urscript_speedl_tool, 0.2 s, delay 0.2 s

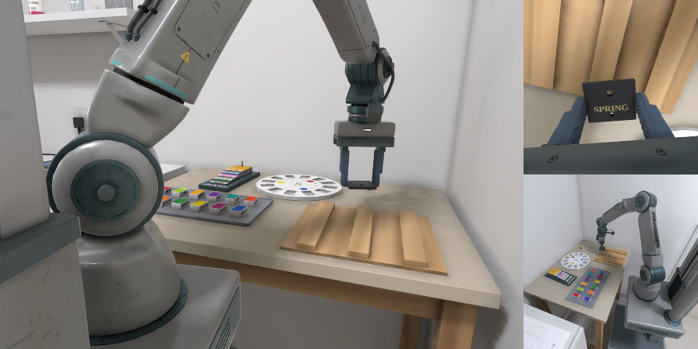R 205 178 701, 0 100 0, -100 0 1, 54. Base. Camera 255, 0 23 97, 100 -1 0

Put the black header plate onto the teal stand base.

speedl(in_tool([-0.231, 0.093, 0.001, -0.03, -0.01, -1.68]), a=5)
rq_move(151)
set_base([0.000, 0.000, 0.00])
